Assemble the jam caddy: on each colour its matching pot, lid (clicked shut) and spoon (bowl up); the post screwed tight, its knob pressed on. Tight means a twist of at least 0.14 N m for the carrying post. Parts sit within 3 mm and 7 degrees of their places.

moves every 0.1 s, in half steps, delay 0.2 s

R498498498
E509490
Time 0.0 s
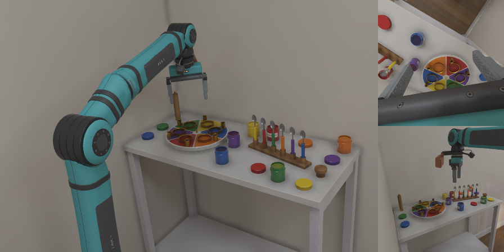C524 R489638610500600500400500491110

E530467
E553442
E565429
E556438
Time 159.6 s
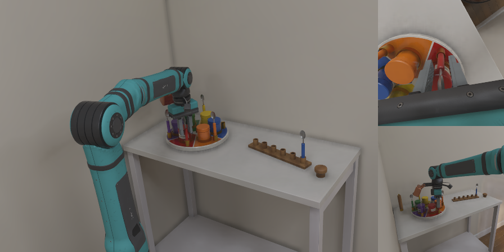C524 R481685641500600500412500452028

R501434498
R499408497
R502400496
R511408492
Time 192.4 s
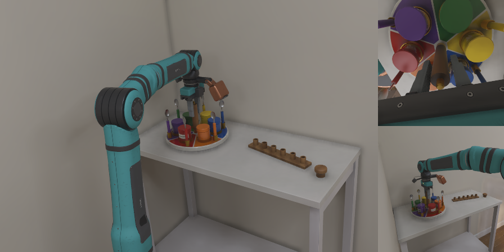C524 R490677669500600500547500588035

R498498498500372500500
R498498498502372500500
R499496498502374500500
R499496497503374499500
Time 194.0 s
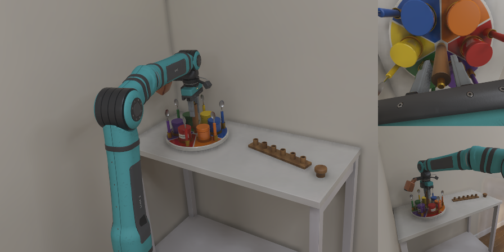C524 R490677669501600500479500402035

R498496498498374500500
R498498500498374500500
R499498497500382500500
R498498499500420500500
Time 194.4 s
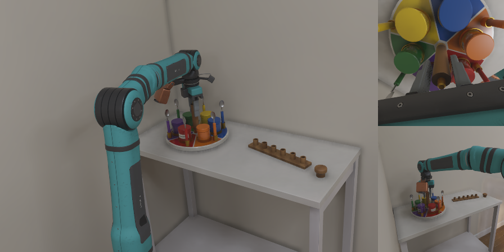C524 R490677669500600500558500418035

R497496497500462500500
hold
R498496497500500500478
R499498498
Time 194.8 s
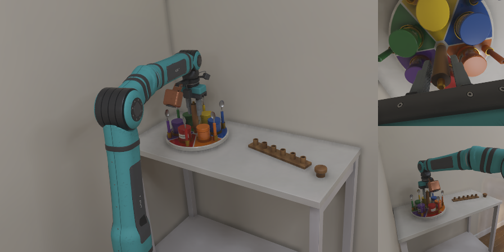C524 R490677669500600500583500444035

hold
hold
R499498498500508500500
R499498498500546500500
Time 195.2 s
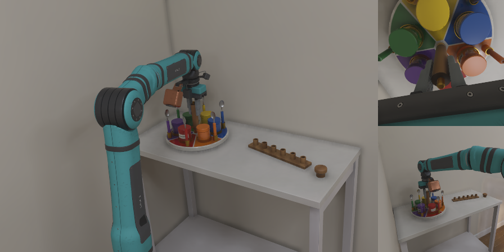C524 R490677669500600500583500444025

R499498498500590500500
R499498498500618500500
R498498499500626500500
R498498499500626500500
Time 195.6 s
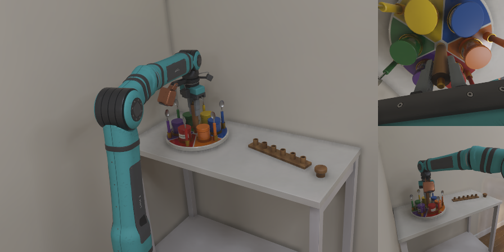C524 R490677669500600500548500412025

R499498498500626500500
R498498498500626500500
R498498498500626500500
R499498498500626500500
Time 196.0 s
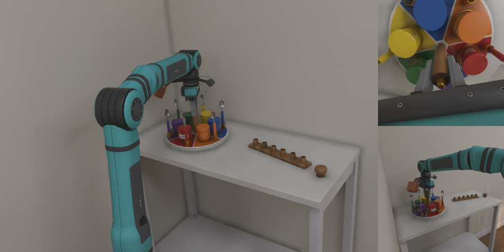C524 R490677669500600500478500402025

R499498498500626500500
R499498499500628500500
R498498499500628500500
R498498499500626500500
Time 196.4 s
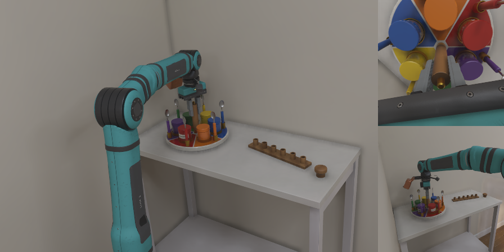C524 R490677669500600500409500459025

R498498500500626500500
R498498500500626500500
R500498498500626500500
R499498498500626500500
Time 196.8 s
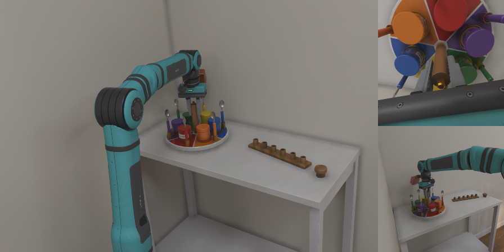C524 R490677669500600500408500540025

R499498498500626500500
R499498499500628500500
R498498499500628500500
R498498499500626500500
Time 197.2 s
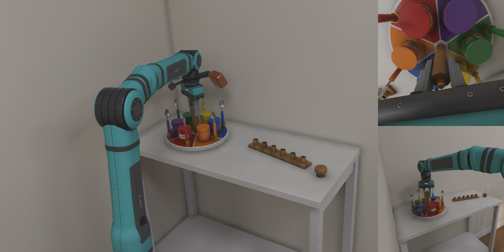C524 R490677669500600500467500594025

R500498500500626500500
R500498498500626500500
R499498498500626500500
R499498498500626500500
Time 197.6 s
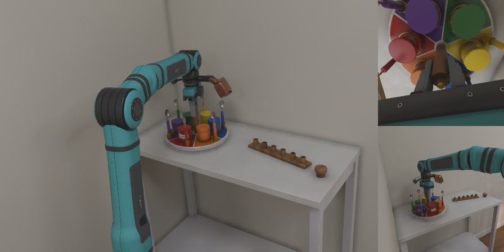C524 R490677669500600500548500588025

R499498498500626500500
R498498499500628500500
R498498499500620500500
R499498498500580500500
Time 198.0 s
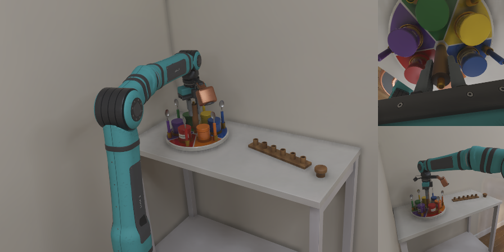C524 R490677669500600500594500535025

R500498498500536500500
hold
hold
R500498498500500500500
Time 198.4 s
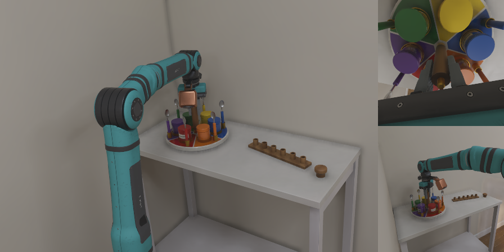C524 R490677669500600500599500489025

R498498498500500500510
hold
hold
hold
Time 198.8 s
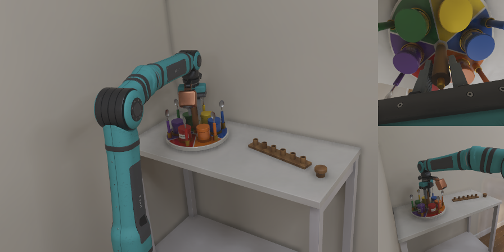C524 R490677669500600500599500489035

R500498498500492500500
R500498498500454500500
R498498498500412500500
R498496498500382500500
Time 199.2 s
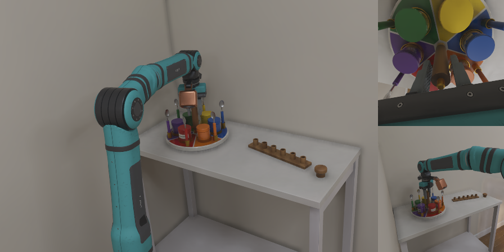C524 R490678669500600500600500493035

R498496498500374498500
R499496497501372498500
R497496498501374498500
R497498497500374500500
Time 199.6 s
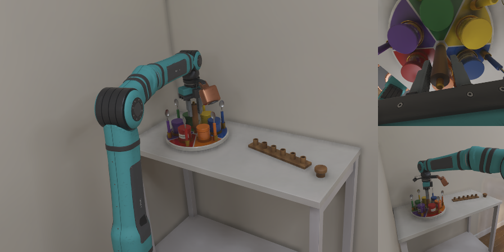C524 R490677669500600500572500570035

R498498497500374500500
R499498498500374500500
R498496498502374500500
R498496498502374500500
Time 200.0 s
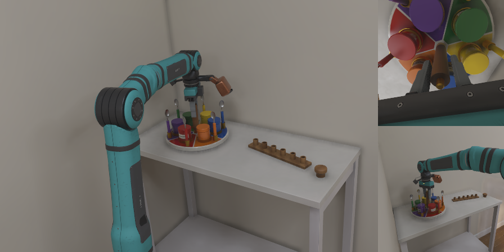C524 R490678669500600499497501600035

R499496498502374500500
R499498497502374501500
R500498497502372501500
R497498497500372500500
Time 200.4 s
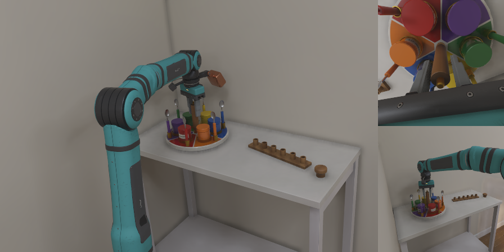C524 R490677669500600500425500566035

R499496498500374500500
R498498499500374500500
R500498498502374502500
R498498498502374502500
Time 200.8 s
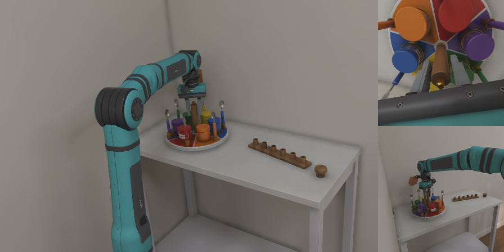C524 R490677669500600500401500489035

R499496497500374500500
R498496499500374500500
R499496499500374500500
R499498498500374500500
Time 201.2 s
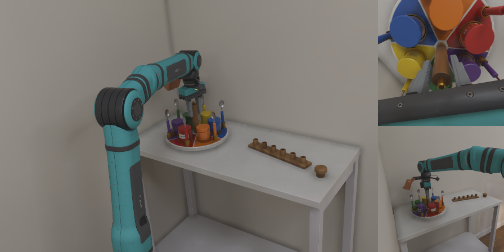C524 R490677669500600500441500419035

R498498496500374500500
R498498498498372500500
R498498498498372500500
R498498500498374500500
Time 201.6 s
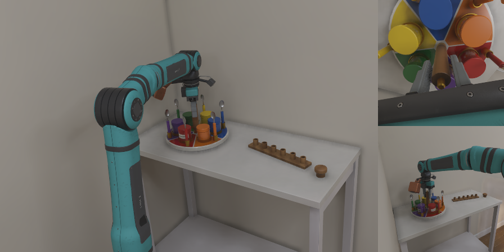C524 R490677669500600501520501402035

R499496497500382500500
R500496497500420500500
hold
R497498500499492498500
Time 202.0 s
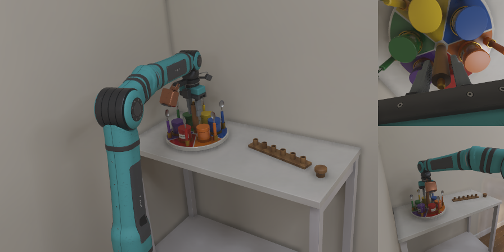C524 R490677669500600500578500437035

R496498498500500500478
hold
hold
hold
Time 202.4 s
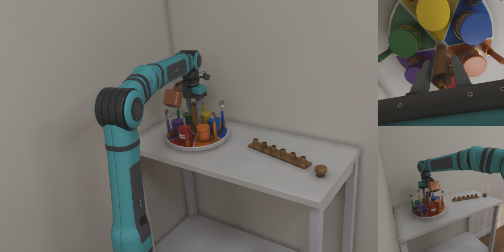C524 R490678669500600500583500444025

R499496498500508500500
R499496498500546500500
R499496498500590500500
R499496498500618500500
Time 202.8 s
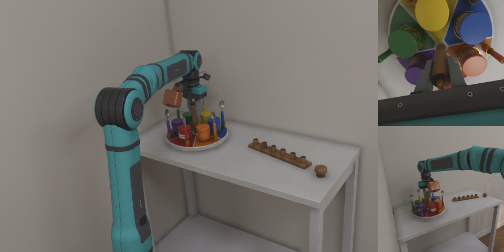C524 R490678669500600500577500436025

R498496499500624500500
R498496499500626500500
R499496498500626500500
R498496498500626500500
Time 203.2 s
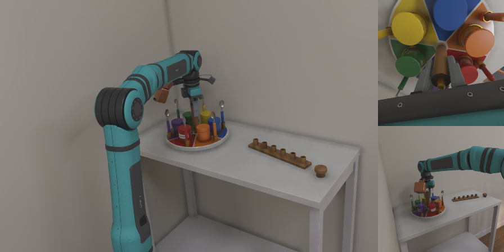C524 R490678669500600500509500400025

R498496498500626500500
R497496499500628500500
R497496499500628500500
R497496500500626500500
